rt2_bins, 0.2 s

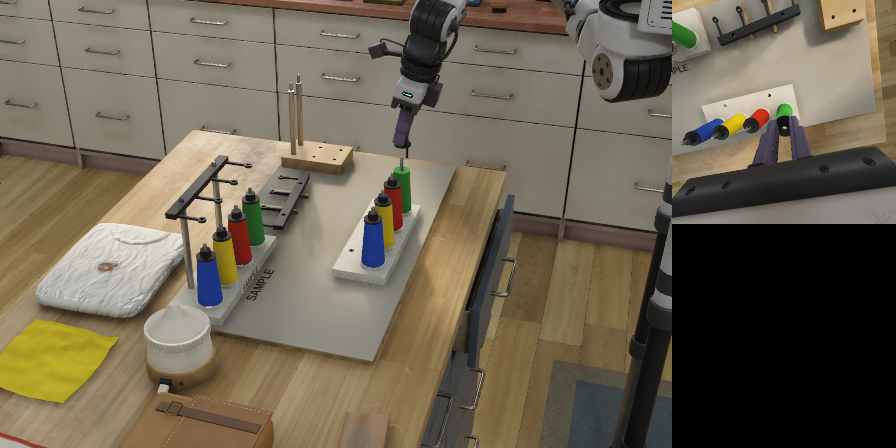R 608 91 181, 21 0 -98, 1 -100 0, 16. Base. Camera 234 1516 897, 28 -80 -52, -95 -33 -1

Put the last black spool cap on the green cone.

0 117 131 128 128 128 128 232 128 128 128
